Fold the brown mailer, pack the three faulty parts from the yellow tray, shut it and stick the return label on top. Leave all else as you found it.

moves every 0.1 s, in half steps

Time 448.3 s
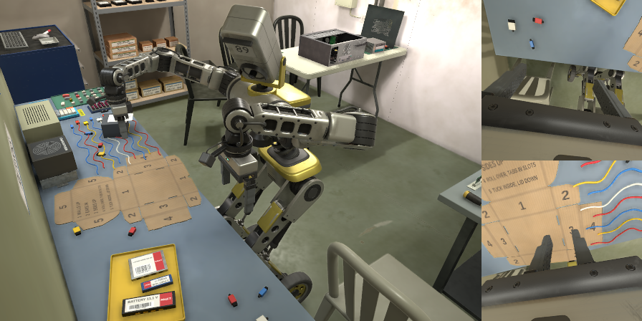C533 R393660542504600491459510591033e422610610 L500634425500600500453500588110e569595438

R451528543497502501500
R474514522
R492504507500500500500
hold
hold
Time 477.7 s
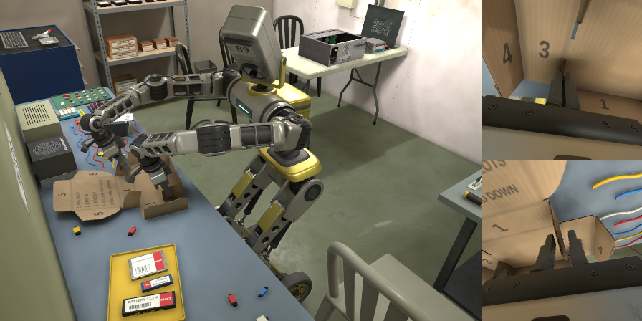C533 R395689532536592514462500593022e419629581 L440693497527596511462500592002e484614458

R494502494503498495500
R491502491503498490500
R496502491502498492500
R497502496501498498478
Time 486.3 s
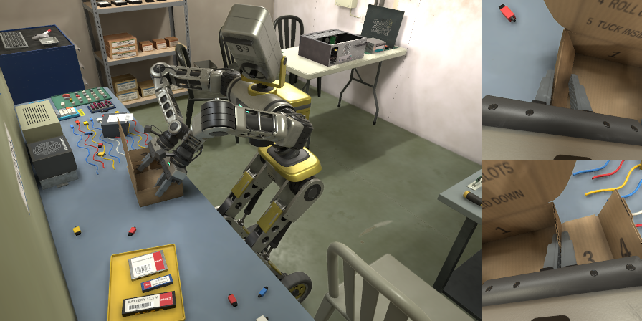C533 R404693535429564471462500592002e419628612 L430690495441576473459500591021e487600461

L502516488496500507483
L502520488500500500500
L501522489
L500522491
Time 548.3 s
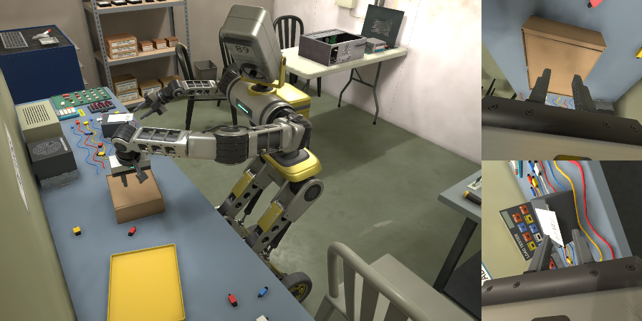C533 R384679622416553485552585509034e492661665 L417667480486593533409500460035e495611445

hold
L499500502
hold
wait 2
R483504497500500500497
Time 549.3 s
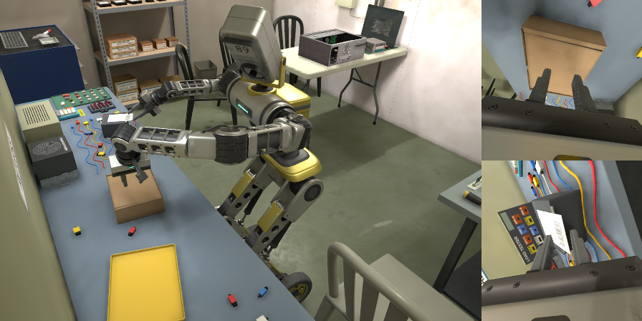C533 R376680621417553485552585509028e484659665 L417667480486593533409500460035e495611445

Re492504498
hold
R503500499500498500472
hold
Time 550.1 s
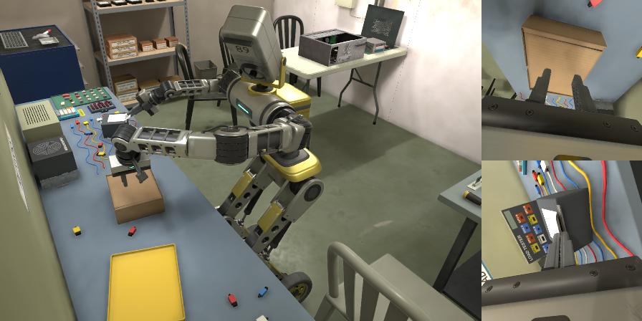C533 R374678621415551485550586509000e483659665 L417667480486593533409500460035e495611445

R504502500 L500500500
R504488500
R504460500
R505430498e486484504
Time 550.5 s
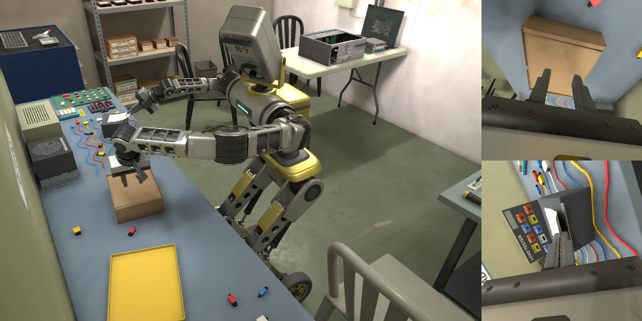C533 R374675621416553485552585509000e482657666 L417667480486593533409500460035e495611445

R504404489502496497500e472474505 L501502498
R506396469504488493500e454462504 L501506498
R517428425511470485500e440450501 L503506499
R529468388517454478500e432434499 L503506499
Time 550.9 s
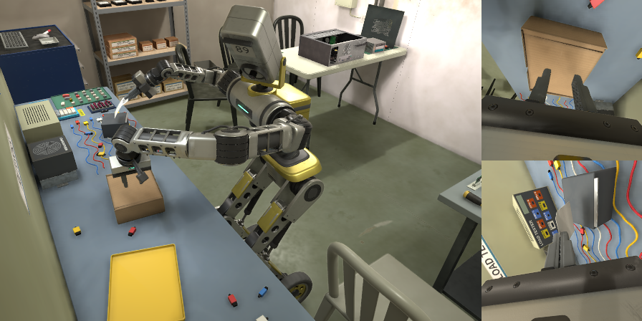C533 R377656613422558478555581518000e473650666 L417668480486593533409500460035e495612445

R534492370519446474500e420424487 L502508497498498499500
R536498366520444472500 L502508497
R538500367520444472500 L501504498
R539502368517444473500 L503506499
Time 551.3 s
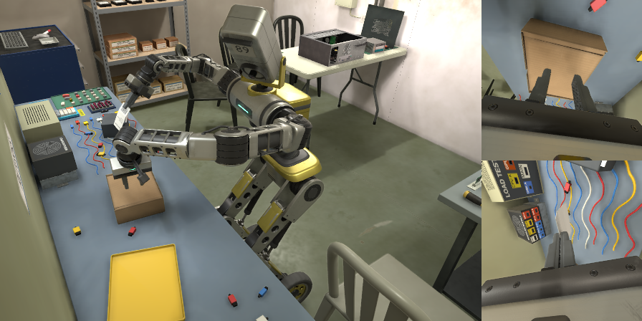C533 R384655585447576462555565552000e456632662 L418669479486594532409500459035e496612445

R539502368514444476500 L503506499
R538502367509444480500e425412426 L501506498
R538504367501444487500 L501506498
R537506369493444492500 L501506498
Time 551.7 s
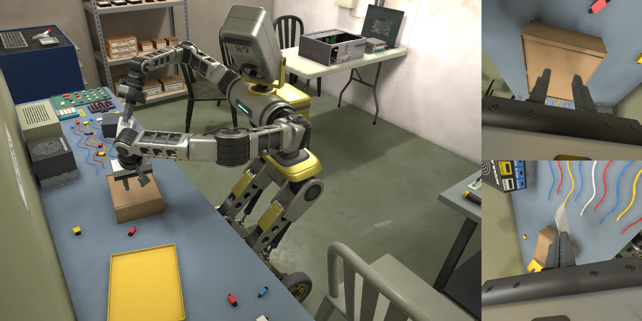C533 R393656557477585452537553577000e439614647 L418670479486594532409500459035e496612444

R537514369484444496500 L503504499
R536514366475444500500 L503506499
R536516366472444500500e449516423 L504506497500498500500
R535516368472444500500e449526412 L502506497
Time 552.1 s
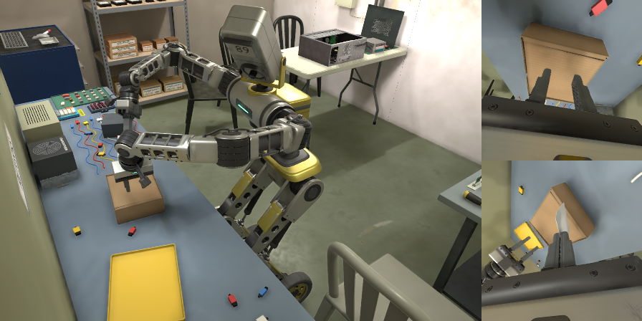C533 R401659529503577437505563577000e428613630 L419671479486594532409500458035e496613444

R536514371471446502500e453538405 L502506497
R534514377471448502500e459550401 L501506498e502496501
R529512399477456501500e471550413
R519508428481468501500e482538430 L500500500
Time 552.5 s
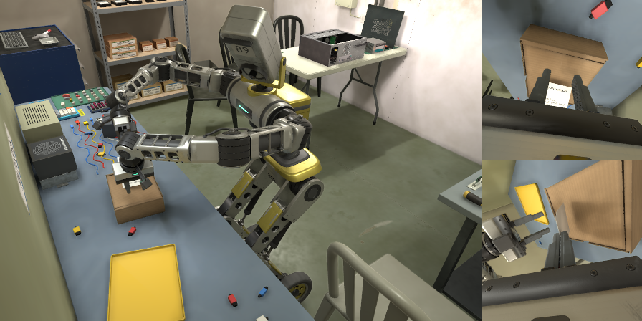C533 R409662503528565429478576561000e419622609 L419672478485594532409500458035e497612444

R509504464490484501500e493520464
R502502488
L500500500
L500500500
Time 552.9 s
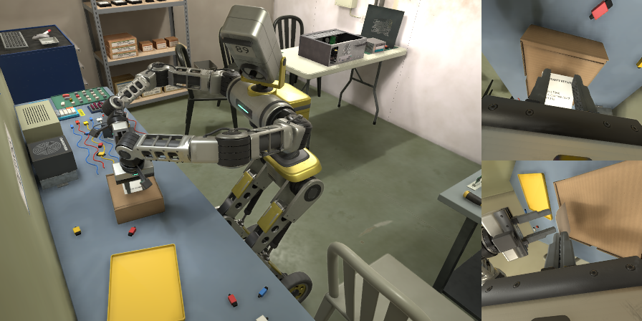C533 R410662498533562429474579556000e418624604 L419673478485594532409500458035e497612444

R499502502
R499514502 L500500504
R499528502 L497500510
R494536510 L493502517
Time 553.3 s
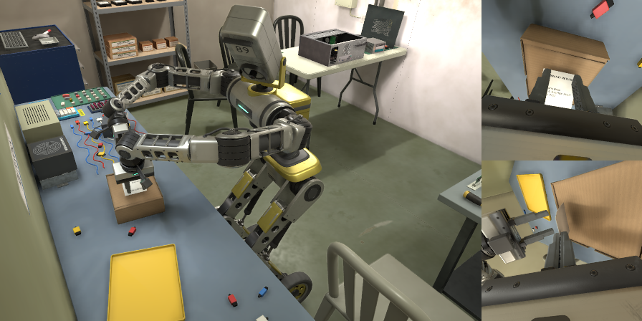C533 R410665498533562429474579556000e418626605 L419673479485594532409500458035e496612444

R491538520 L490504522
R489538524 L485508531
R491540520 L482512536
R492536514 L482520536
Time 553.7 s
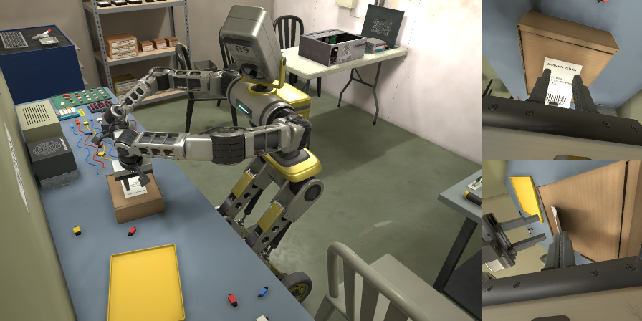C533 R408673503533562429474579556000e418630608 L416674485486594532409500458035e492613447

R495530509 L485526531
R498518503 L491532520
L496534511
L498528503
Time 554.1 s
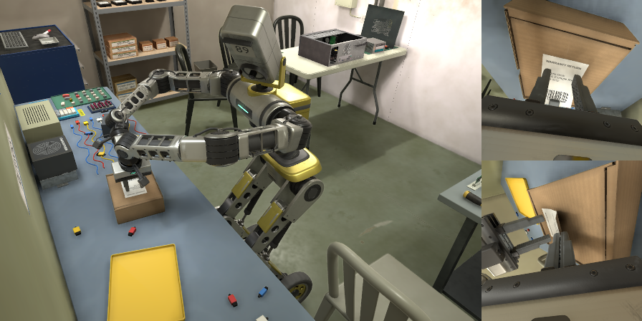C533 R407678504533562429474579556000e419633608 L414681490485594532409500458035e489616450

R500500500500500500512 L500520500
L500510500
hold
hold
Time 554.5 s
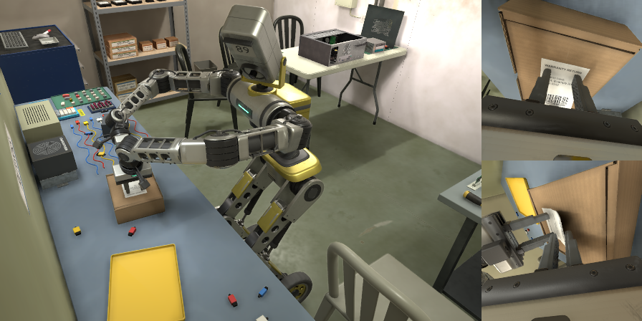C533 R407677504533562429474579556012e419633608 L414682490485594532409500458035e489617450

R496498507500500500509
R480486544502500501500e504484530
R460472583508500502524
R453454600513500505500
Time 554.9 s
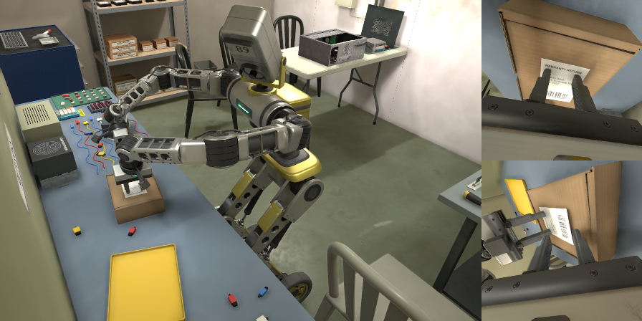C533 R403674513532564430473577558045e420630614 L414682490485594532409499458035e489617450

R454442598518500508525 L500504500
R456436595522500510500 L500490500
R459438589522500510500 L499474506
R475460557515500506500 L487474532
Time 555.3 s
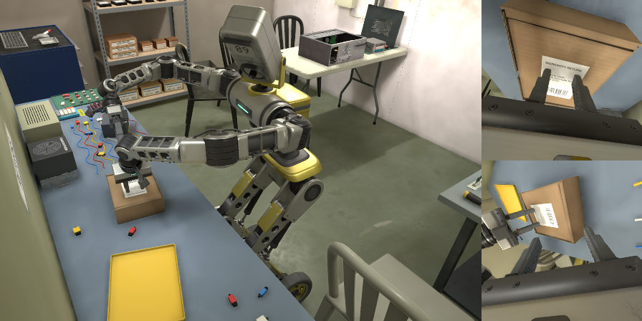C533 R394662533527575440469566568070e423622623 L413680490485594532409500458035e489616450

L476492555
L480518544
L491528516
L500522500
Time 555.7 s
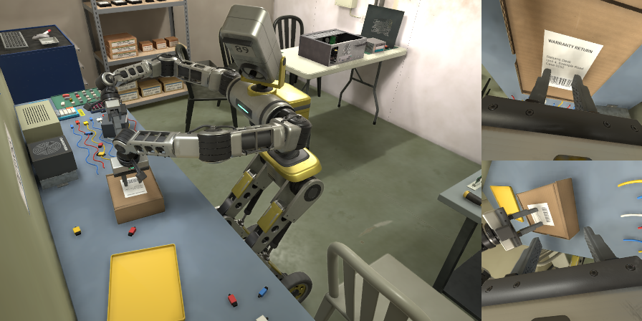C533 R393660536527577442468564570070e423621624 L410682498486594532409500458035e484618456

R500500500
L500490500
L498474503
L485474531e485486526
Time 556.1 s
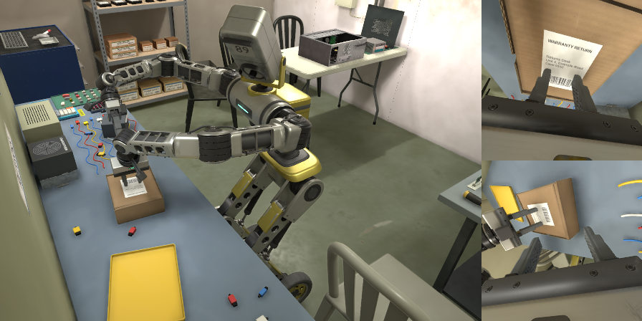C533 R393660536527577442468564570070e423621624 L410680498485594532409500458035e484617456

L477492554e473494544
Re499492497 L482516545
L494528515
L500524500
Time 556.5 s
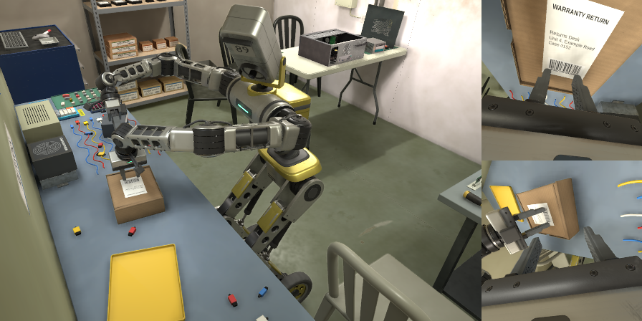C533 R393660536527577442468564570070e423620624 L406682506486594532409500458035e480617462

L500514500
L500508500
hold
hold
hold
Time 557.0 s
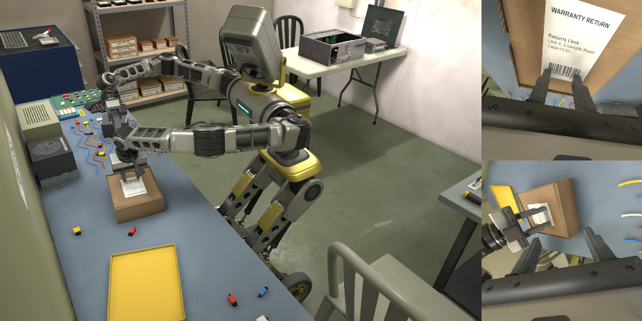C533 R393660536527577442468564570070e423620624 L406682506485594532409500458035e480618462

R498494499500500500513 L506460485500500500524
R498488499500500500526 L515414465500500500540
R501482498 L528396438500500500540
R501482498500500500514 L539412419501502498540
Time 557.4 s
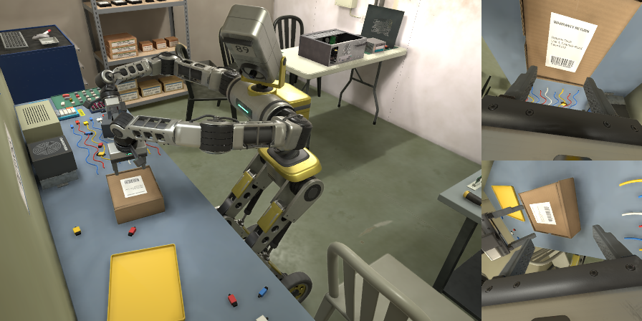C533 R393657536527577442468564570109e423619623 L411666497485594531409500458091e485611457

R500484500 L542422404501500498533
R500486500 L542430409
R500490500 L527456444500500500500
hold
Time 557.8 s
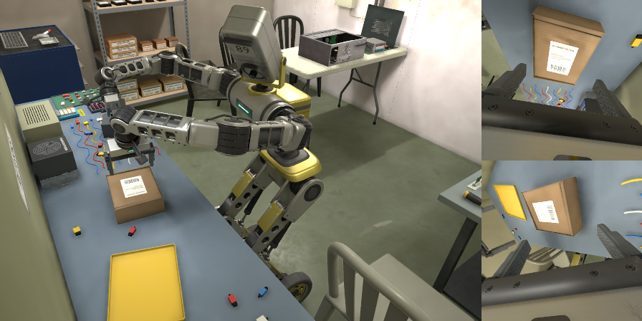C533 R393655535527577442468564570110e424618623 L418654481485594532409500458110e496606447

L500500500
hold
hold
hold
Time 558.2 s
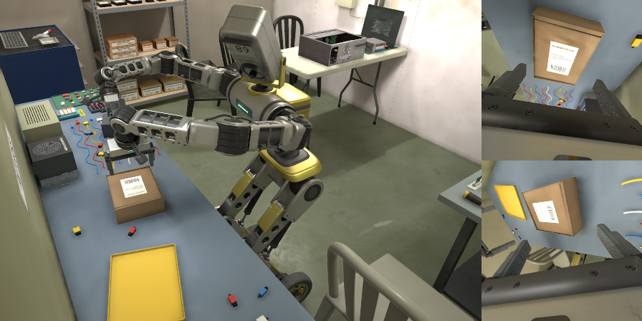C533 R393655535527577442468564570110e424618623 L418654482485594532409500458110e496605447

hold
hold
hold
hold
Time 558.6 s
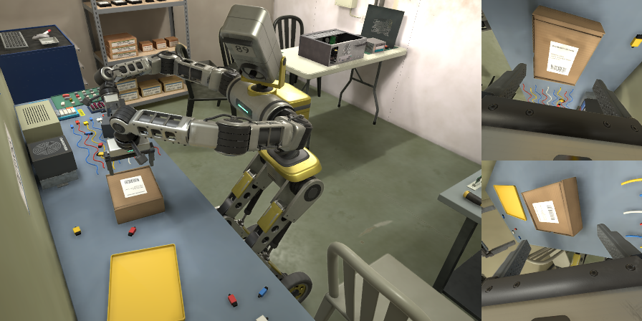C533 R393655535527577442468564570110e424618623 L418654482485594532409500458110e496605447

done
